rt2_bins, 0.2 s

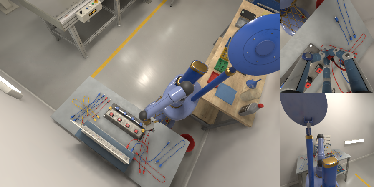R 451 -62 208, 2 40 -92, 97 21 11, 4, tips 0 -4 143, 10 5 145, -13 6 145. Base. Camera 660 -134 1315, -35 -15 -92, -54 84 7

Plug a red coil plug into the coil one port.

0 144 98 131 121 90 146 232 128 127 129 129 129 128 127 128 128 128 128 128
